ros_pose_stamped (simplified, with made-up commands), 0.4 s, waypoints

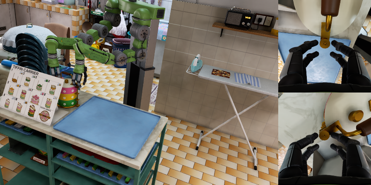R 661 29 1004, 0 0 -100, -5 100 0, 33, tips 19 -24 147, 18 25 147, -18 24 147, -18 -25 147. L 535 185 1002, 1 -1 -100, -80 -60 0, 34, tips 19 25 147, 18 -25 146, -18 -24 146, -18 24 146. Base. Camera 1157 1604 1761, -56 -69 -46, -81 58 11
right_pose: {position: {x: 0.6611, y: 0.0291, z: 1.0039}, orientation: {x: 0.025, y: -1.000, z: 0.002, w: 0.001}}
right_gripper: {position: 0.0335}
right_thumb: {thumb_x: 0.0185, thumb_y: -0.0245, thumb_z: 0.1469}
right_index: {index_x: 0.0184, index_y: 0.0250, index_z: 0.1469}
right_middle: {middle_x: -0.0184, middle_y: 0.0245, middle_z: 0.1468}
right_ring: {ring_x: -0.0184, ring_y: -0.0247, ring_z: 0.1467}
left_pose: {position: {x: 0.5354, y: 0.1850, z: 1.0025}, orientation: {x: 0.895, y: -0.446, z: 0.004, w: 0.003}}
left_gripper: {position: 0.0340}
left_thumb: {thumb_x: 0.0187, thumb_y: 0.0250, thumb_z: 0.1465}
left_index: {index_x: 0.0184, index_y: -0.0250, index_z: 0.1464}
left_middle: {middle_x: -0.0184, middle_y: -0.0242, middle_z: 0.1460}
left_ring: {ring_x: -0.0184, ring_y: 0.0242, ring_z: 0.1461}
base: {forward: 0.0000, left: 0.0000, turn_left: 0.000}

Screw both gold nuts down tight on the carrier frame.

right_pose: {position: {x: 0.6611, y: 0.0287, z: 1.0033}, orientation: {x: 0.022, y: -1.000, z: 0.001, w: 0.000}}
right_gripper: {position: 0.0084}
right_thumb: {thumb_x: 0.0185, thumb_y: -0.0176, thumb_z: 0.1469}
right_index: {index_x: 0.0184, index_y: 0.0164, index_z: 0.1469}
right_middle: {middle_x: -0.0184, middle_y: 0.0171, middle_z: 0.1468}
right_ring: {ring_x: -0.0184, ring_y: -0.0174, ring_z: 0.1467}
left_pose: {position: {x: 0.5354, y: 0.1850, z: 1.0040}, orientation: {x: 0.895, y: -0.446, z: 0.004, w: 0.003}}
left_gripper: {position: 0.0201}
left_thumb: {thumb_x: 0.0187, thumb_y: 0.0160, thumb_z: 0.1465}
left_index: {index_x: 0.0184, index_y: -0.0165, index_z: 0.1464}
left_middle: {middle_x: -0.0184, middle_y: -0.0167, middle_z: 0.1460}
left_ring: {ring_x: -0.0184, ring_y: 0.0162, ring_z: 0.1461}
base: {forward: 0.0000, left: 0.0001, turn_left: 0.001}
